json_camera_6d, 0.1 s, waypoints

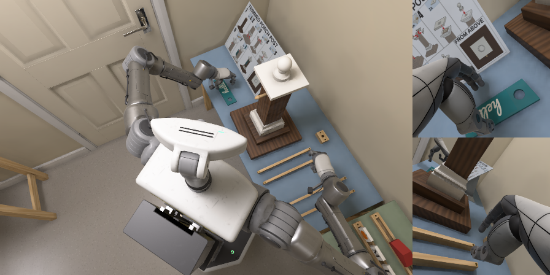R 487 105 1241, 4 -1 100, -10 -100 -1, 18, tips 15 27 134, 16 75 135, 7 47 80, -11 43 71. L 105 -291 1492, 9 35 93, -90 43 -8, 68, tips 12 -9 133, 25 -93 135, 7 -93 135, -11 -43 71. Base. Camera 1997, -8 -36 -93
{"right": {"position": [0.487, 0.105, 1.241], "rotation": [-0.994, 0.098, 0.045, -0.099, -0.995, -0.009], "gripper": 0.018, "thumb": [0.015, 0.027, 0.134], "index": [0.016, 0.075, 0.135], "middle": [0.007, 0.047, 0.080], "ring": [-0.011, 0.043, 0.071]}, "left": {"position": [0.105, -0.291, 1.492], "rotation": [0.428, 0.832, -0.354, -0.900, 0.429, -0.080], "gripper": 0.068, "thumb": [0.012, -0.009, 0.133], "index": [0.025, -0.093, 0.135], "middle": [0.007, -0.093, 0.135], "ring": [-0.011, -0.043, 0.071]}, "base": [0.000, 0.000, 0.000]}

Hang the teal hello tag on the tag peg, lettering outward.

{"right": {"position": [0.485, 0.104, 1.241], "rotation": [-0.993, 0.106, 0.050, -0.107, -0.994, -0.005], "gripper": 0.017, "thumb": [0.015, 0.028, 0.134], "index": [0.016, 0.074, 0.135], "middle": [0.007, 0.046, 0.079], "ring": [-0.011, 0.043, 0.071]}, "left": {"position": [0.105, -0.291, 1.492], "rotation": [0.430, 0.832, -0.350, -0.899, 0.432, -0.078], "gripper": 0.068, "thumb": [0.012, -0.008, 0.133], "index": [0.025, -0.093, 0.135], "middle": [0.007, -0.093, 0.135], "ring": [-0.011, -0.043, 0.071]}, "base": [0.000, 0.000, 0.000]}
